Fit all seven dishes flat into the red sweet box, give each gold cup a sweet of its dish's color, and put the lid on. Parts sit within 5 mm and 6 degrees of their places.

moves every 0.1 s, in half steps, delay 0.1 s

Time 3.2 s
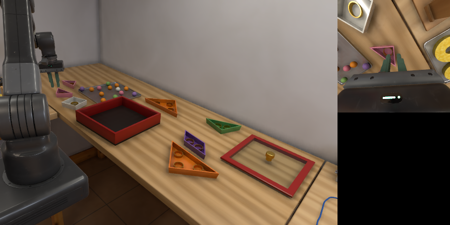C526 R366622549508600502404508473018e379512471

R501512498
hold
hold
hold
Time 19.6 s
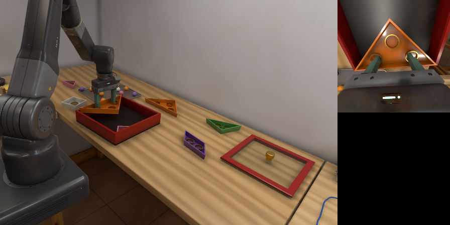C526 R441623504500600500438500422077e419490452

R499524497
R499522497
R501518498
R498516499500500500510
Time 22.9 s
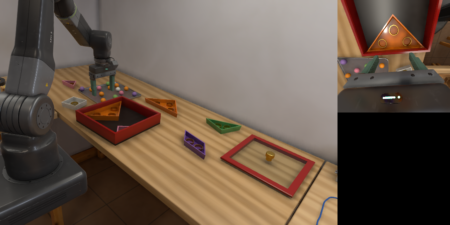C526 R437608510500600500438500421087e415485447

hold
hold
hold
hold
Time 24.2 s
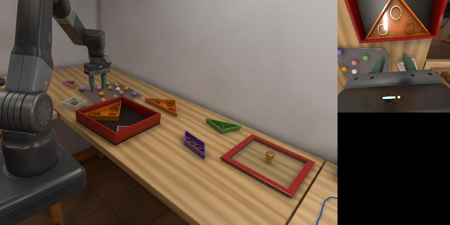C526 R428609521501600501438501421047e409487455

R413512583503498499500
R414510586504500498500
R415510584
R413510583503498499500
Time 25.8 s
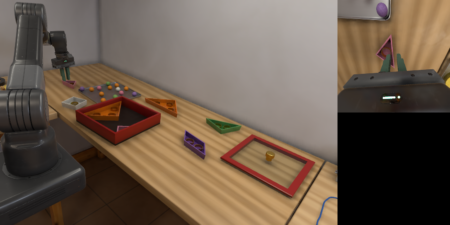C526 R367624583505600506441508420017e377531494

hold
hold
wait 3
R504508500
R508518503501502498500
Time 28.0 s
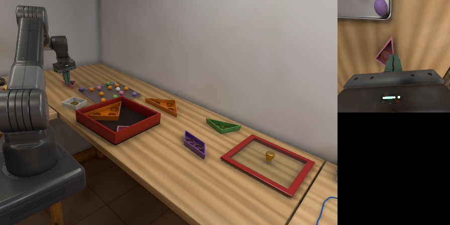C526 R368630584505600507440509420003e377534496

R501440498
R504420493
R523410479500510500500
R545416462498524499500
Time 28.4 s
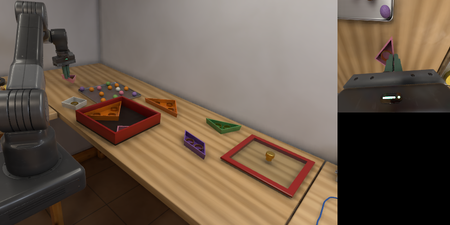C526 R368619584505600508440509420003e378528493

R566442447500540500500
R577472440500554500500
R572490441498560499500
R563496447498562499500
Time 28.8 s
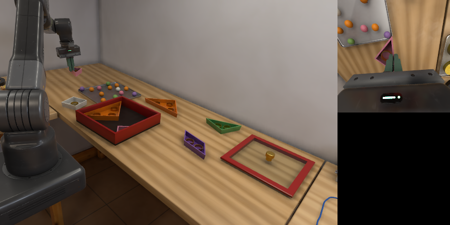C526 R381606573507600506420509441003e385513484

R558498451500562500500
R561496451500562500500
R559498450498562499500
R558498451498564499500
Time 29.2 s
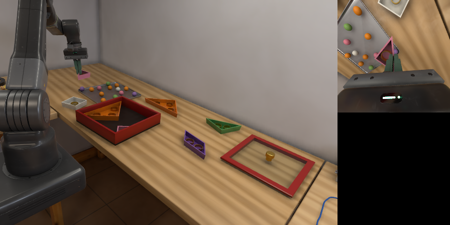C526 R394606562508600502402509484003e391506479

R558498451500562500500
R559498450500562500500
R557496450500562500500
R557498450500562500500
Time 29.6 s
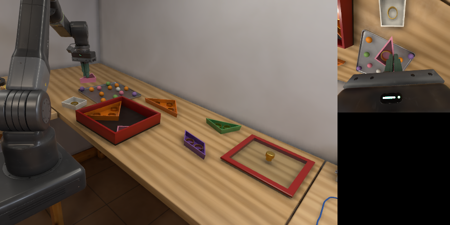C526 R407606552508600497406508532003e398500474

R558498451498562499500
R558498451498562499500
R557498450500562500500
R557496450500562500500
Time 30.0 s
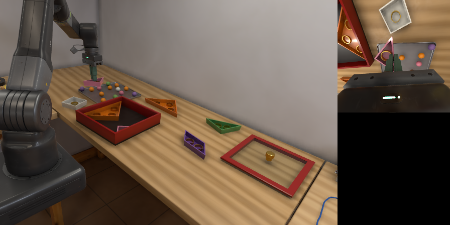C526 R420606541506600493431509572003e404496469

R558496451500562500500
R557498453500562500500
R557498450498562499500
R557498450498562499500
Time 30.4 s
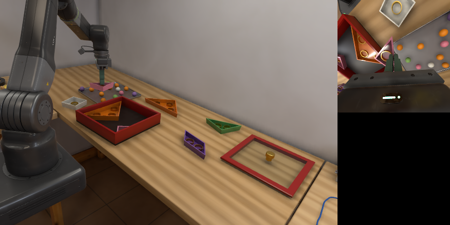C526 R432606531502600492472508596003e411492464

R557498453500562500500
R558498451500560500500
R559498450500560500500
R563498447499560497500
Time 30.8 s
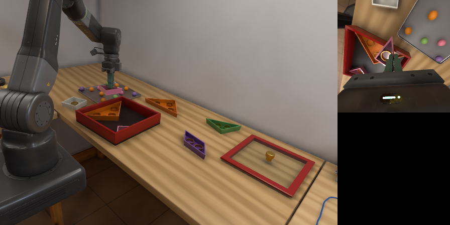C526 R445606520498600491519509598003e418490459

R575500440498556499500
R580506435500548500500
R572518441500530500500
R553528455499514497500
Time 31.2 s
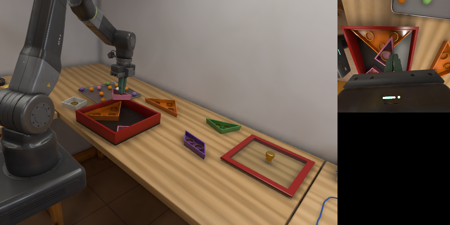C526 R461607507494600493558509581003e425488453

R530530474
R512524489500500500500
hold
R499502497
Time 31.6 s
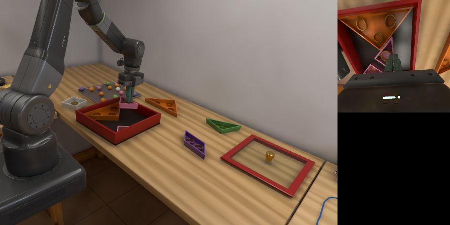C526 R468613501494600493563509577003e430489454

hold
hold
hold
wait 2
R499508497498500499500
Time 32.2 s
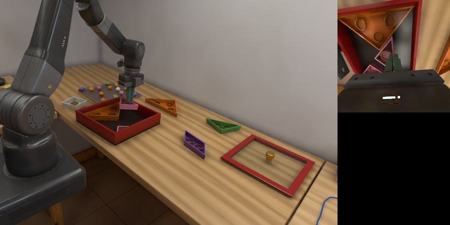C526 R468613501494600493563509577003e431489454

R499520497497500498500
R499528497
R498530499
R499530497
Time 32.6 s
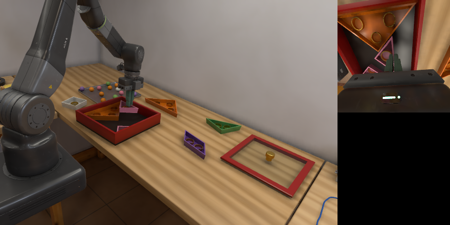C526 R468618501495600491563510577003e432491457

R499526497
R499524497
R499524497
R498522499
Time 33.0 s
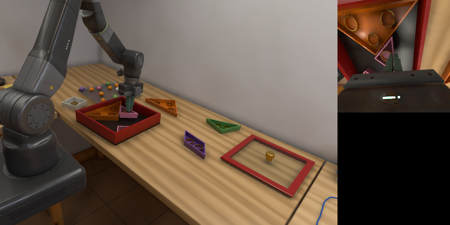C526 R468625501495600491563510577003e433494461

R498516499500500500510
R498508499500500500509
hold
hold
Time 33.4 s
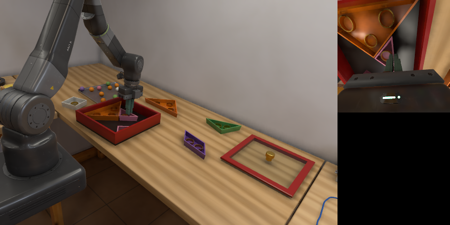C526 R468628501495600491563510577003e434496463

hold
hold
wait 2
R501486498
R501468498
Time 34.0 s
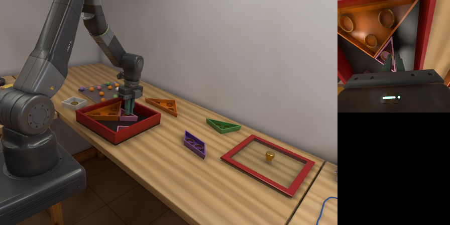C526 R468628501495599491563510577012e434496463

R507442497
R519424495501502498522
R560432495503512499500
R601454492504524500500
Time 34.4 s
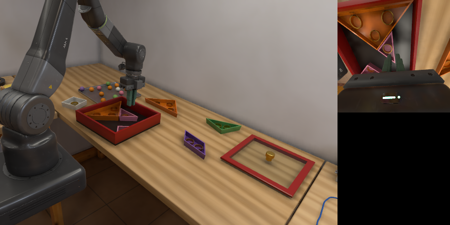C526 R472614501496600492564509576012e432491456

R626478491504538500500
R631492489504546500500
R631500489503548499500
R631500489504550498500
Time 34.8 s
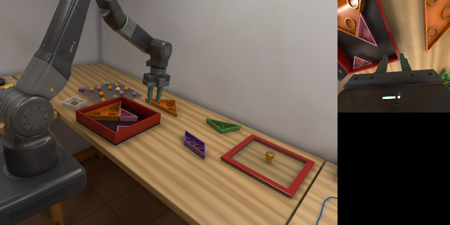C526 R499610498493600497584507554034e444494454

R630498491505550496500
R629498488503550495500
R631500489502550497500
R630500491505550496500
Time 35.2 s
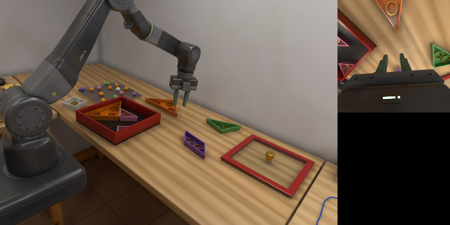C526 R528610496495600502598505519034e461502454

R630500491503550495500
R630502491503548495500
R624516490503542495500
R610532490503532495500
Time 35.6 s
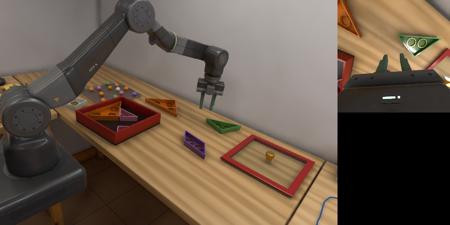C526 R558611493499600505598502482034e477516455

R577548494500518496500
R543558499500508496500
R518548502
R504530500
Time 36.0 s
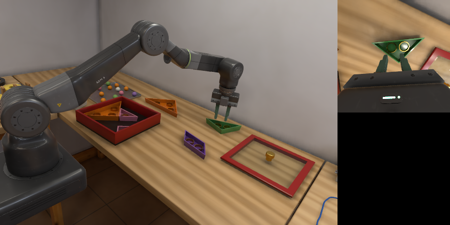C526 R573622492501600506595500469034e489533456

R498512499
hold
hold
hold
hold
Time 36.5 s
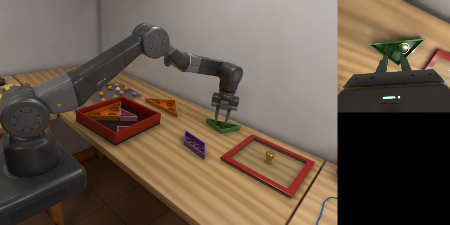C526 R573625492502600506595500470034e490535456

R494498501
R493498503
hold
hold
hold
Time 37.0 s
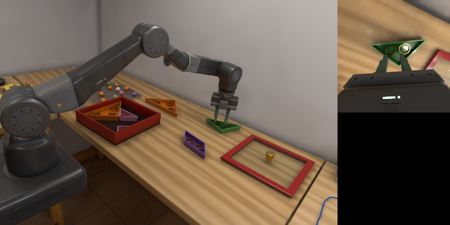C526 R573625492502600506595500470034e490535456

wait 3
R512500507517500496500
R524502515529500492500
R520514510520500494500
R510528506508498498500
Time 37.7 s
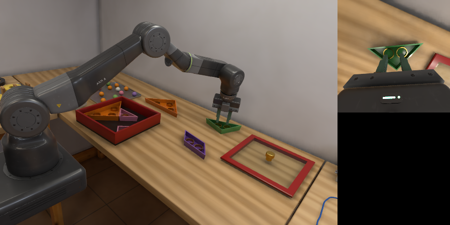C526 R576626494506598518595500470034e491534454

R503532502
R500524500501500498500
R496512500
hold
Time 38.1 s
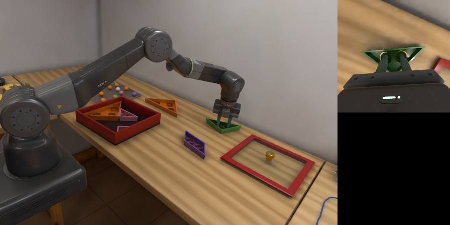C526 R577632494506598520596500470034e493538454

hold
R498498499500500500485
hold
hold
hold
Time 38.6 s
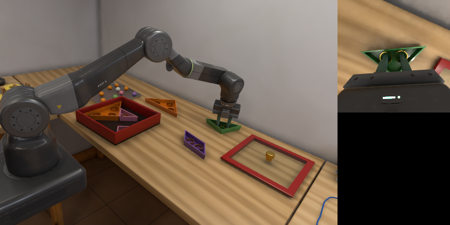C526 R577632494506598520596500470026e493538454

hold
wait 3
R497484501
R497468501
R498442499
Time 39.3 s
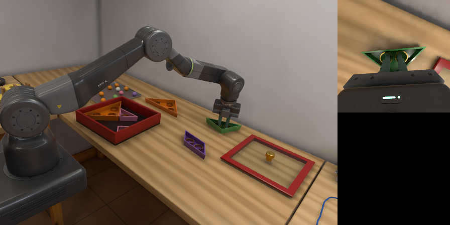C526 R577630495506598520596500470020e493537454

R494424499500498500500
R472412499500488500500
R446416500500476500500
R424440498500458500500
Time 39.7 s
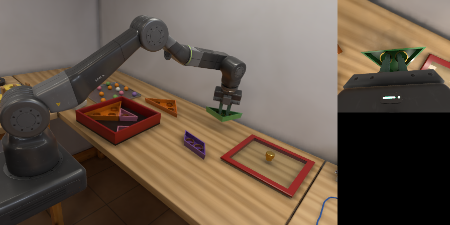C526 R573614495505598521597500477020e489529452

R412468497500446500500
R411488499500440500500
R411496499500438500500
R412498497500438500500
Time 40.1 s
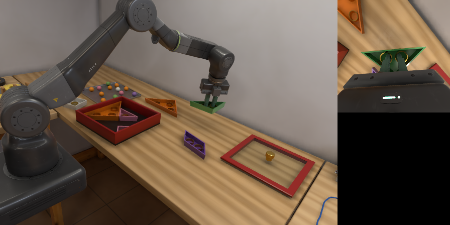C526 R555608495497598521598500517020e479515450

R412498497499438502500
R413498496499438502500
R415498497500440500500
R413498496500440500500
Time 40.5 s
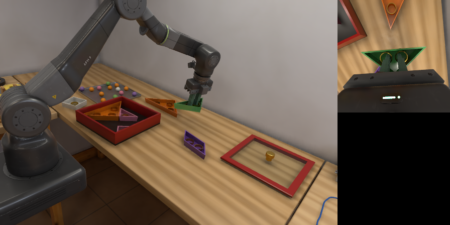C526 R536608494487598517580500560020e471507450

R414498494499438502500
R416498495499438502500
R416498495500440500500
R416498495500440500500
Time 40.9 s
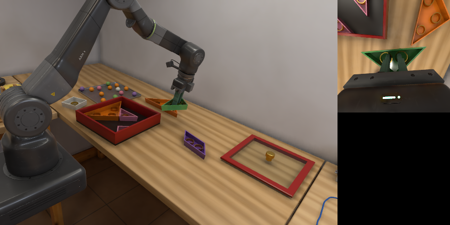C526 R518608494481598509544500590020e462501450

R414498494500440500500
R409502495500444500500
R404506495499452502500
R416516495499468502500
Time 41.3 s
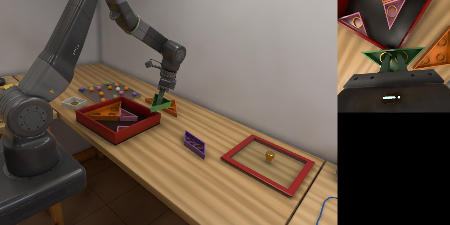C526 R498609493479598500501500600020e452495451

R437528496500484500500
R462528497
R485522498
R497512498
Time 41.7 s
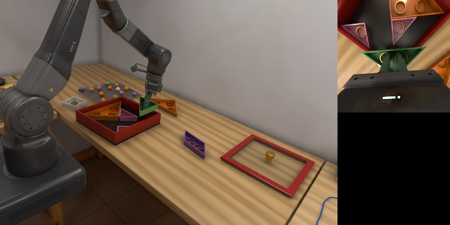C526 R487615493479598498490500599020e445493452

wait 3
R498498499
R499498497
hold
hold
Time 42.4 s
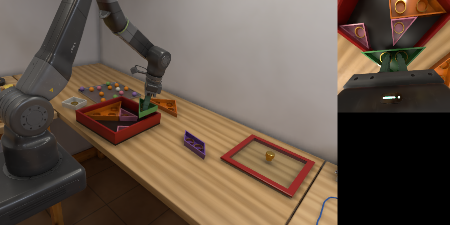C526 R487616493479598498490500599020e446494453

hold
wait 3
R498510499500498500500
R497520498
R497528498
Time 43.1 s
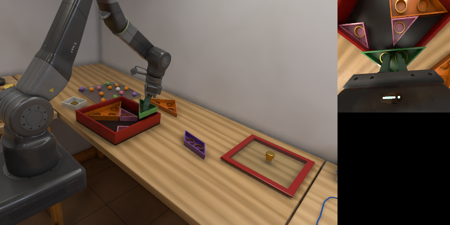C526 R487617493479598497489500599020e446494453

R498530499
R498530499
R499526497
R499524497
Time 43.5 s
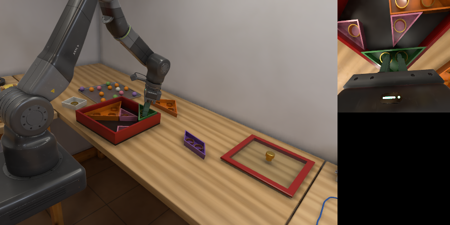C526 R486624493479598497489500599020e449497457

R499524497
R501522498
R501516498500500500510
R500506500
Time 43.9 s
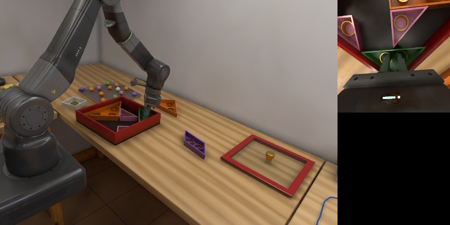C526 R487630493479598497489500599020e451500459

hold
hold
hold
R499500497
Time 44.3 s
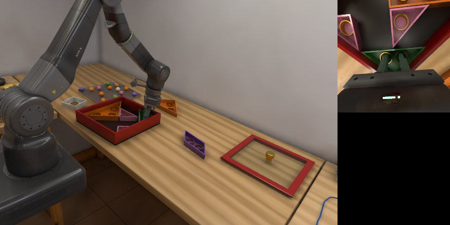C526 R487630493479598497489500599030e451501460

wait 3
R498486499
R498470499
R498448499
R505430496500498500510
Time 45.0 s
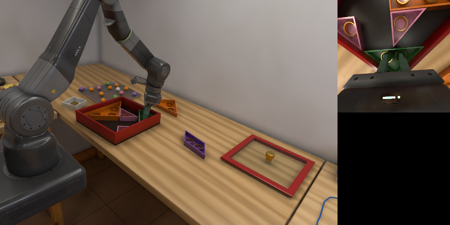C526 R487626493479598497489500599030e450499458

R529426476500492496500
R557434453501486491500
R579458434504478490500
R592482423504472490500
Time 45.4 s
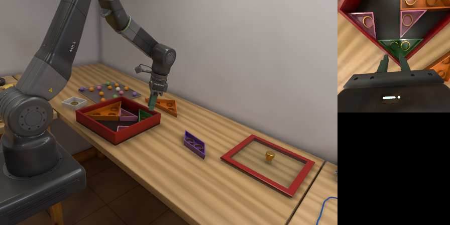C526 R495611486484599497481500598030e447493449

R597496419502468489500
R597500419502468489500
R597500419504468490500
R596504421505468489500
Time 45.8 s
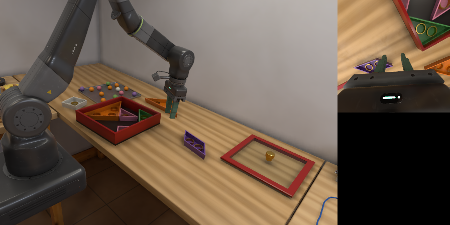C526 R517610468491600496459500591040e455493442

R590522426505470489500
R579538436505476491500
R552552457504486493500
R528556477501494494500
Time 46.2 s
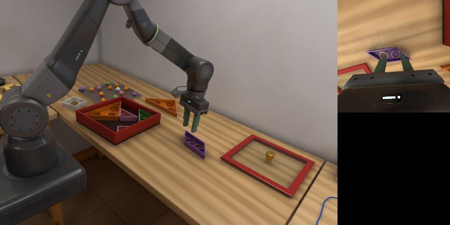C526 R535616453498600499441499581040e466497436

R510544492500496496500
R502528497
R498512499
hold
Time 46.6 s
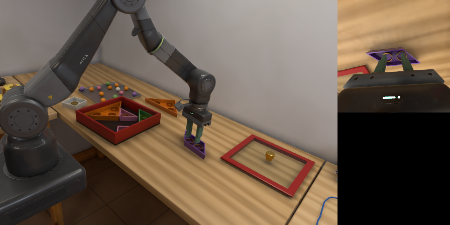C526 R538625451500600500439500580040e472502436

hold
hold
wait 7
R506502509500498500500
R514508516502496501500
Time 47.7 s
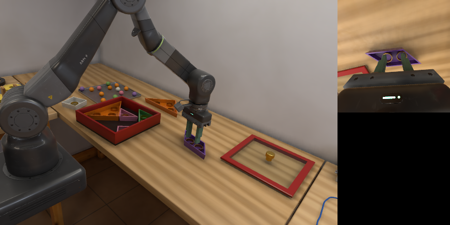C526 R538625451500600500439500580040e472502437

R511522512502496501500
R505532503
R500530500
R497522501
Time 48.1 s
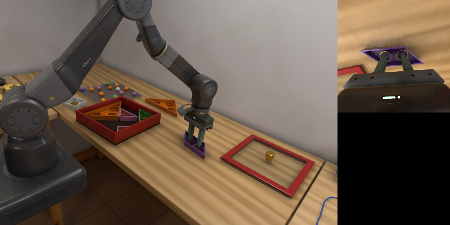C526 R540630453499600500438499578040e476506439

R496512500
hold
hold
R498498499498500499485
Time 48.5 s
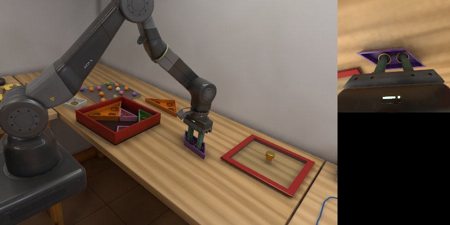C526 R540633453499600500438499578040e477507439

hold
hold
hold
hold
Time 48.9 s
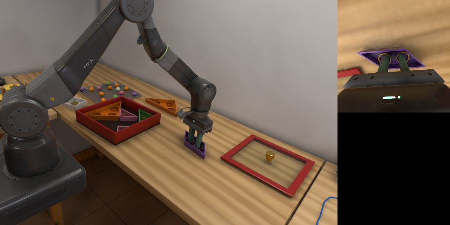C526 R540633453500600499438500578027e477507440

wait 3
R497486501
R497470501
R498446499
R494426501
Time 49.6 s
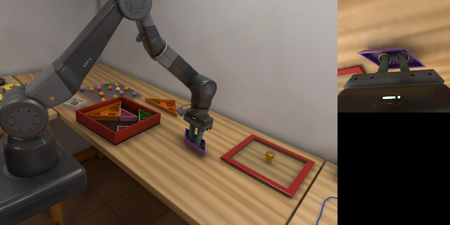C526 R540629453500600500438500578027e476506439

R481414512
R462416528500498500500
R433438551500494500500
R411466567500492500500
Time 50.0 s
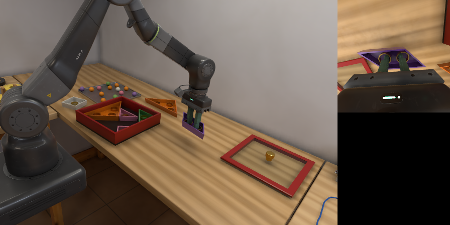C526 R535611457500600500437500577027e466497436

R402486575500490500500
R400496577502490501500
R400498577502490501500
R399498576500490500500
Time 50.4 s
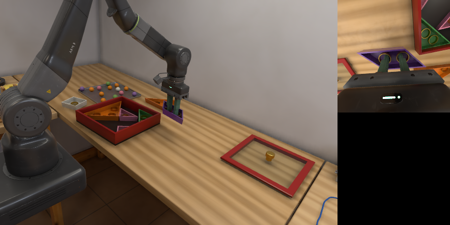C526 R514609475500600500431500573027e452491441

R399498576500490500500
R399498576502490501500
R400498574502492501500
R402500575502492501500
